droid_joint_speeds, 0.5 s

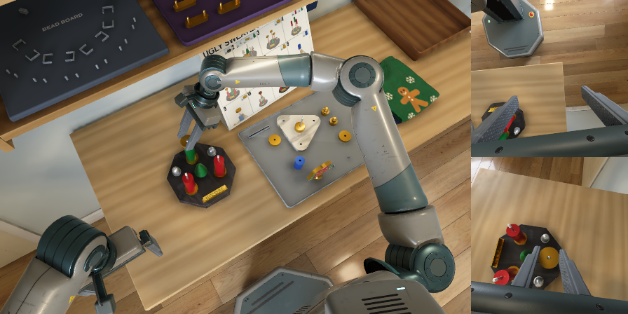R joints 110 20 -106 78 -53 64 -38, 685 23 159, 1 46 -89, 100 -2 0, 38. L joints 152 54 -115 119 -48 98 -120, 405 298 312, 0 0 -100, 0 100 0, 128. Torso joints 557. Base. Camera 204 151 1054, 36 -22 -91, -55 -84 -1

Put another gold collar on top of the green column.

[-0.03, 0.00, -0.01, 0.01, -0.02, -0.03, 0.00, 1.00, 0.00, 0.00, 0.00, 0.00, 0.00, 0.00, 0.00, 0.00, 0.000, 0.000, 0.000, 0.000]
